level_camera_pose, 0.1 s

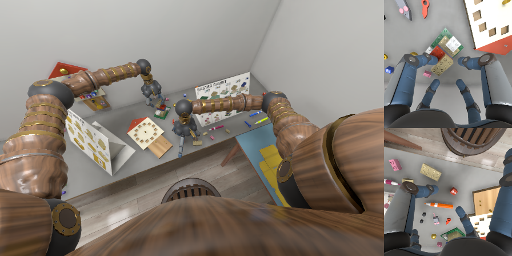R -38 753 369, 0 100 0, -98 0 22, 70, tips 0 -45 179, 146 0 158, 0 44 179, -146 0 158. L -270 740 649, 0 100 0, -35 0 -94, 73, tips 0 46 179, 48 0 179, 0 -46 179, -46 0 178. Base. Camera 857, 0 87 49, 100 0 0
R491688342500600500402500522070t500500500i500500500m500500500r500500500 L432685412500600500465500406073t500500500i500500500m500500500r500500500 B500500500

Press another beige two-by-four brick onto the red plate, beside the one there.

R499688341500600500400500509076t500497500m500504500r501500500 L425681407500600500465500406073i499500499
